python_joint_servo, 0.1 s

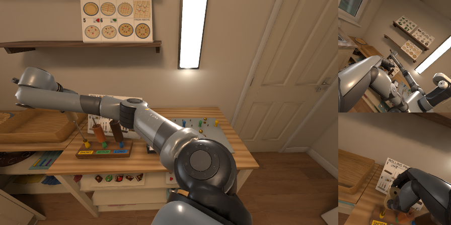R joints 76 41 -53 59 38 -89 103, 792 -298 342, 30 12 -95, 34 -94 -1, 33, tips 17 21 123, 26 69 124, 6 72 124, -14 43 56. L joints 16 59 68 114 -39 102 -105, 169 294 632, -27 -93 -24, -96 28 -1, 96, tips 17 13 122, 29 -106 123, 6 -107 125, -18 -107 121. Torso joints 670. Base. Head -62 34. Camera 92 -78 663, 39 -73 -56, -88 -47 0
right.servo_j([1.319, 0.723, -0.920, 1.038, 0.662, -1.562, 1.798])
right.gripper.move(0.033)
right.move_thumb(0.017, 0.021, 0.123)
right.move_index(0.026, 0.069, 0.124)
right.move_middle(0.006, 0.072, 0.124)
right.move_ring(-0.014, 0.043, 0.056)
left.servo_j([0.284, 1.035, 1.185, 1.994, -0.673, 1.784, -1.829])
left.gripper.move(0.096)
left.move_thumb(0.017, 0.013, 0.122)
left.move_index(0.029, -0.106, 0.123)
left.move_middle(0.006, -0.107, 0.125)
left.move_ring(-0.018, -0.107, 0.121)
torso.move(0.670)
base.move(0.000, 0.000, 0.000)
head.move(-1.082, 0.593)

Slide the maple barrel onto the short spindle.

right.servo_j([1.309, 0.724, -0.919, 1.045, 0.657, -1.558, 1.805])
right.gripper.move(0.018)
right.move_thumb(0.018, 0.036, 0.120)
right.move_index(0.026, 0.063, 0.123)
right.move_middle(0.006, 0.064, 0.122)
right.move_ring(-0.013, 0.043, 0.056)
head.move(-1.080, 0.594)
